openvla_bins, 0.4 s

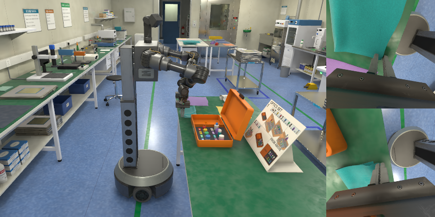R 153 55 1995, -1 93 37, -100 -1 0, 2. L 162 -28 2200, -1 93 36, -100 -1 0, 15. Base. Camera 784, 1 -93 -36

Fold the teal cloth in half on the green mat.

128 128 128 128 128 128 13 129 128 128 127 128 128 34 128 128 128
